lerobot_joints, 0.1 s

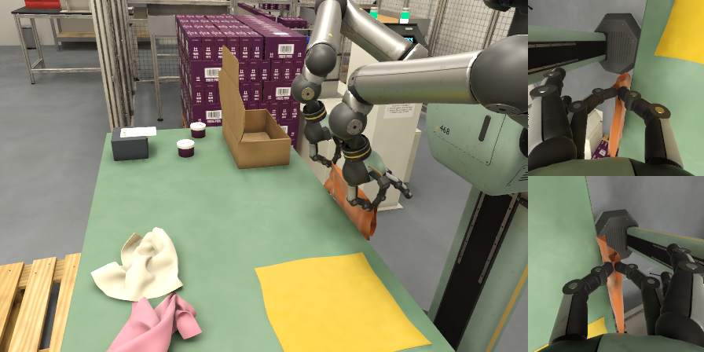R joints 129 37 -127 120 -72 45 -14, 362 -203 107, -42 1 -91, -91 2 42, 0, tips 0 -12 145, 23 78 145, 0 5 146, -23 78 145. L joints 119 15 -111 109 -68 47 3, 363 30 107, -42 1 -91, 91 -1 -42, 0, tips 0 11 143, 23 -78 145, 0 -5 142, -23 -78 145. Torso joints 655. Base. Camera 836 689 587, -26 -84 -48, -96 27 4
{"right_j1.pos": 129.2, "right_j2.pos": 36.9, "right_j3.pos": -126.7, "right_j4.pos": 120.3, "right_j5.pos": -71.6, "right_j6.pos": 45.0, "right_j7.pos": -14.4, "right_grip.pos": 0, "right_thumb_x.pos": 0.0, "right_thumb_y.pos": -12.1, "right_thumb_z.pos": 144.8, "right_index_x.pos": 23.0, "right_index_y.pos": 77.8, "right_index_z.pos": 144.7, "right_middle_x.pos": 0.0, "right_middle_y.pos": 4.5, "right_middle_z.pos": 146.2, "right_ring_x.pos": -23.0, "right_ring_y.pos": 78.1, "right_ring_z.pos": 144.8, "left_j1.pos": 118.7, "left_j2.pos": 14.8, "left_j3.pos": -110.8, "left_j4.pos": 109.2, "left_j5.pos": -67.6, "left_j6.pos": 46.7, "left_j7.pos": 3.5, "left_grip.pos": 0, "left_thumb_x.pos": 0.0, "left_thumb_y.pos": 10.9, "left_thumb_z.pos": 143.1, "left_index_x.pos": 23.0, "left_index_y.pos": -77.6, "left_index_z.pos": 145.5, "left_middle_x.pos": 0.0, "left_middle_y.pos": -5.0, "left_middle_z.pos": 142.4, "left_ring_x.pos": -23.0, "left_ring_y.pos": -77.6, "left_ring_z.pos": 144.7, "t1.pos": 655.4, "forward.pos": 0.0, "left.pos": 0.0, "turn_left.pos": 0.0}

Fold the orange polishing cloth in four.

{"right_j1.pos": 128.3, "right_j2.pos": 35.0, "right_j3.pos": -127.5, "right_j4.pos": 116.2, "right_j5.pos": -72.3, "right_j6.pos": 45.4, "right_j7.pos": -17.4, "right_grip.pos": 0, "right_thumb_x.pos": 0.0, "right_thumb_y.pos": 15.4, "right_thumb_z.pos": 128.2, "right_index_x.pos": 23.0, "right_index_y.pos": 78.2, "right_index_z.pos": 144.8, "right_middle_x.pos": 0.0, "right_middle_y.pos": -34.3, "right_middle_z.pos": 116.9, "right_ring_x.pos": -23.0, "right_ring_y.pos": 78.6, "right_ring_z.pos": 144.7, "left_j1.pos": 118.8, "left_j2.pos": 13.4, "left_j3.pos": -112.6, "left_j4.pos": 105.3, "left_j5.pos": -68.3, "left_j6.pos": 47.7, "left_j7.pos": -0.1, "left_grip.pos": 0, "left_thumb_x.pos": 0.0, "left_thumb_y.pos": -12.2, "left_thumb_z.pos": 130.0, "left_index_x.pos": 23.0, "left_index_y.pos": -78.4, "left_index_z.pos": 144.7, "left_middle_x.pos": 0.0, "left_middle_y.pos": 24.6, "left_middle_z.pos": 122.7, "left_ring_x.pos": -23.0, "left_ring_y.pos": -78.5, "left_ring_z.pos": 144.5, "t1.pos": 655.3, "forward.pos": 0.1, "left.pos": 0.0, "turn_left.pos": 0.0}
